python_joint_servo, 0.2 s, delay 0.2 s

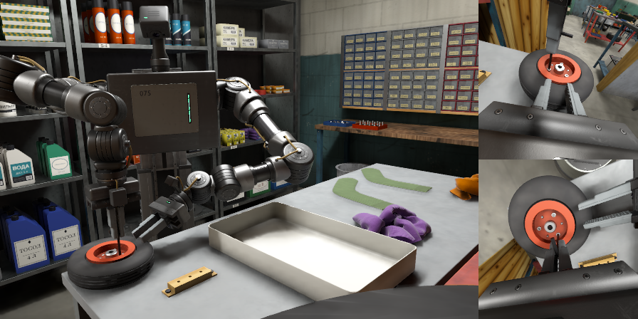R joints 104 22 -112 99 -71 10 148, 533 -176 105, 0 0 -100, -31 95 0, 4. L joints 57 19 -94 109 -2 -34 -117, 477 -123 64, 42 -82 -39, -89 -45 0, 28. Torso joints 699. Base. Camera 1403 -138 460, -93 28 -23, 30 95 -3
right.servo_j([1.809, 0.384, -1.962, 1.724, -1.241, 0.170, 2.583])
right.gripper.move(0.004)
left.servo_j([0.999, 0.337, -1.645, 1.907, -0.036, -0.597, -2.038])
left.gripper.move(0.028)
torso.move(0.699)
base.move(0.000, 0.000, 0.000)

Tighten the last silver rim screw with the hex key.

right.servo_j([1.811, 0.390, -1.947, 1.725, -1.252, 0.172, 2.642])
right.gripper.move(0.000)
left.servo_j([1.001, 0.333, -1.649, 1.897, -0.053, -0.599, -2.029])
